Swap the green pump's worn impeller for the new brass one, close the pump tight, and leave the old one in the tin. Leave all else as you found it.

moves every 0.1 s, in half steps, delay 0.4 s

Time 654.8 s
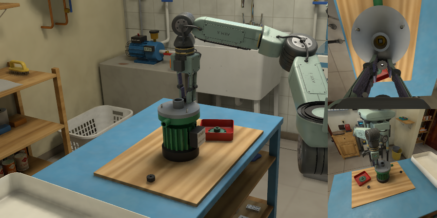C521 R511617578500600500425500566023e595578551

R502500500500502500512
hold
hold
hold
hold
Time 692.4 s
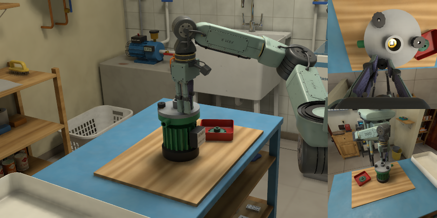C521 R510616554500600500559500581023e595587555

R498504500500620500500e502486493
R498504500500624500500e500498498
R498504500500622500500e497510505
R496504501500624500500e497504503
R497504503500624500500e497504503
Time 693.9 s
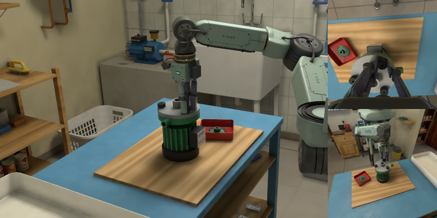C521 R510616554500600500441500419023e598578551

R500504502500622500500e502498500
R500504502500614500512e499506502
R500504502500574500500e498512507
R500502502500526500500
hold
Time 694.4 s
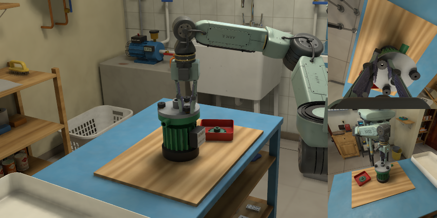C521 R510617554500600500404500529023e598578551

R500500498500492500500
R498500499500450500500
R498500500500406500500
R500500500500384500500
R500500500500380500500e494518508
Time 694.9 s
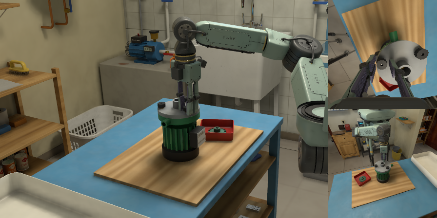C521 R510617554500600500433500574035e598579551

R500500500500378500500e495510503
R500498500500378500500e500498498
R500500500500378500500e501496498
R500498500502380500500e500498500
R500500500500378500500e500502502
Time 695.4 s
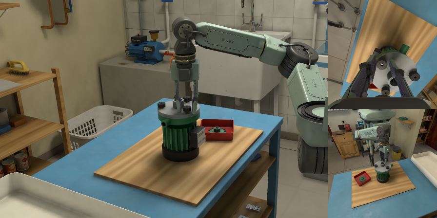C521 R510617554500600500400500504035e596585554

R500500500500378500500e498500500
R500500500500380500500e503494497
R500500500500378500500e500502500
R498500500500380500500e498500500
R500500500500378500500e499504502
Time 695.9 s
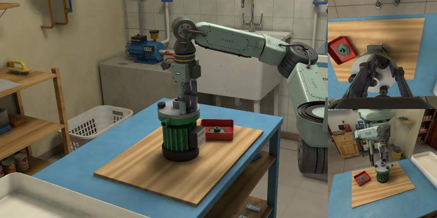C521 R510617554500600500443500418035e595585554

R502498500500380500500e501494498
R500500500500380500500e498504500
R500500500500378500500e500496498
R498500500500380500500
R500498500500380500500e500500500
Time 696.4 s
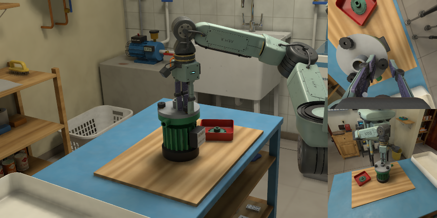C521 R510617554500600500559500419035e595585554

R500500500500380500500e501494498
R500498500500378500500e503492497
R500500500500388500485
R500502500500428500500
hold
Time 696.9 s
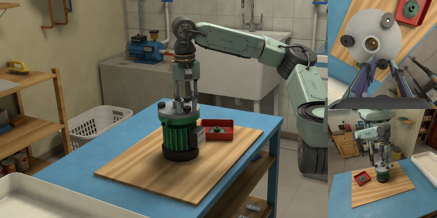C521 R510617554500600500598500517035e595586554

R500500500500496500500
hold
hold
R500498500500510500495
R500498500500550500500
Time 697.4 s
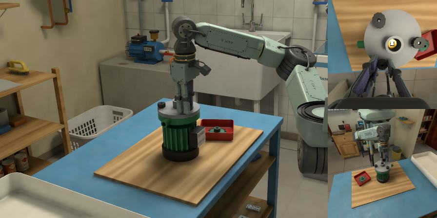C521 R510617554500600500559500581024e595588555

R500500500500594500500e513462484
R500500500500616500500
R500500500500620500500
R498500499500622500500e503480489
R498500499500624500500e499490494
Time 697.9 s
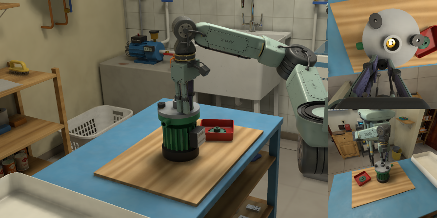C521 R510617554500600500570500571024e595586554

R498500499500620500500e498498499
R498500500500618500500e497502503
R496500501500620500500e498498500
R496500501500622500500e496502501
R496500501500624500500e498498499
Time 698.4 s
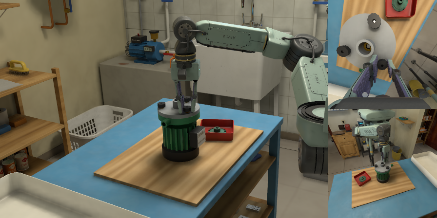C521 R511617554500600500595500469024e598578551

R496500501500622500500e498502500
R496500501500620502500e499502502
R497500503500622502500e500500500
R497500503502620500500e498502500
R497500503502620500500e500498498
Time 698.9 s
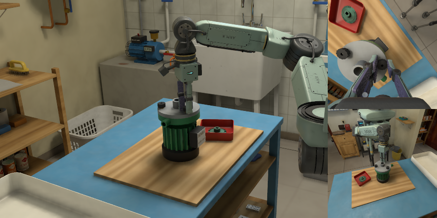C521 R511617554500600500515500401024e598578550

R497500503502622501500e500502502
R499500504502622501500e502500500
R499500504500624500500e500500500
R499500504500620500500e497508505
R499500504500622500500e500502502
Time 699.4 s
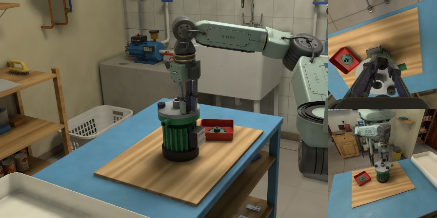C521 R510617553501600500418500443024e597578550

R500500502502614500511e499506502
R500500502502572500500
R500498502500526500500
hold
R500500500
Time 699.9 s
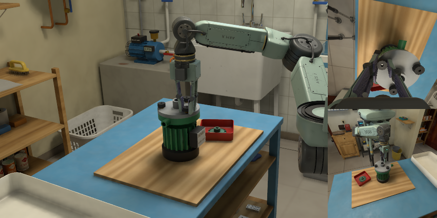C521 R510617553500600499413500549024e598578551

hold
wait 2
R500500500500450500500
R500500500500400500500
R500500500500382500500e485548522
R500500500502382500500e492522510
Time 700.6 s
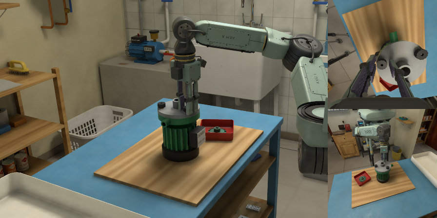C521 R510617554500600500433500574035e597579551

R500502500500378500500e497506503
R500500500500378500500e501494498
R500500500500378500500e499506502
R500500500500380500500e500500500
R500500500500378500500e501496498
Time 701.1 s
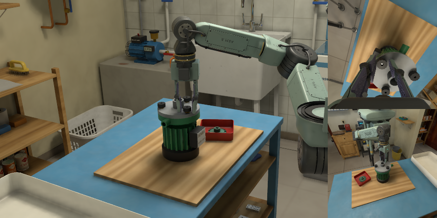C521 R510617554500600500401500515035e595586554

R500498500500380500500e501496498
R500500500500380500500e500500500
R500500500500378500500e500502502
R500502500500376500500e502498500
R500500500500378500500e500502500
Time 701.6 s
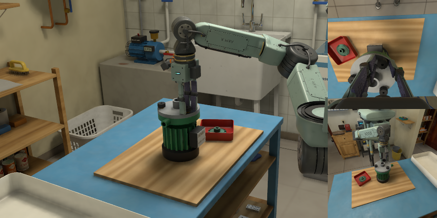C521 R510617554500600500444500417035e595585554

R500500500500378500500e500496498
R500500500500380500500e498500500
R500500500500380500500e502498500
R500500500500378500500e499506502
R500500500500376500500e500500500
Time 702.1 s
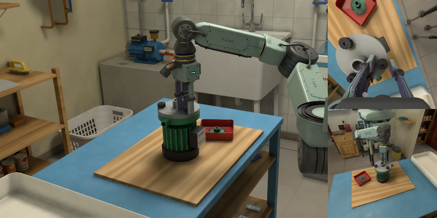C521 R510617554500600500559500419035e596585554

R500500500500378500500e497506503
R500500500500378500500e500496498
R500500500500388500485
R500500500500428500500
R500500500500472500500
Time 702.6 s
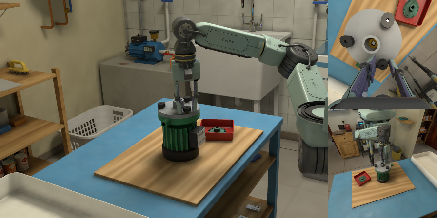C521 R510617554500600500600500506035e595586554

hold
hold
hold
R500500500500510500495e503488495
R500500500500550500500
